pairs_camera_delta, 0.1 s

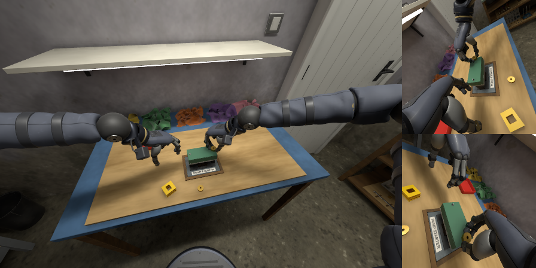R 55 59 575, 0 73 68, -80 -41 44, 16, tips 15 31 124, 24 63 125, 5 63 125, -10 41 57, -22 41 52. L -128 86 511, 0 73 68, -74 46 -49, 71, tips 15 -4 125, 24 -89 126, 6 -89 125, -10 -40 66, -21 -39 60. Base. Head -2 43. Camera 557, 0 -73 -69

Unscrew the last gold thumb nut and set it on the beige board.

R: position x=-1 y=-1 z=+0 rotation rx=+0.5 ry=-10.9 rz=-9.6 grip=-15 thumb thumb_x=+1 thumb_y=+20 thumb_z=-7 index index_x=-2 index_y=-9 index_z=-3 middle middle_x=+0 middle_y=-9 middle_z=-4 ring ring_x=-1 ring_y=+1 ring_z=-1 little little_x=+0 little_y=+0 little_z=+0 | L: grip=-1 thumb thumb_x=+0 thumb_y=+0 thumb_z=+0 index index_x=+0 index_y=+0 index_z=+0 middle middle_x=+0 middle_y=+0 middle_z=+0 ring ring_x=+0 ring_y=+0 ring_z=+0 little little_x=-1 little_y=+0 little_z=+0 | base forward=+0 left=+0 turn_left=+0.0
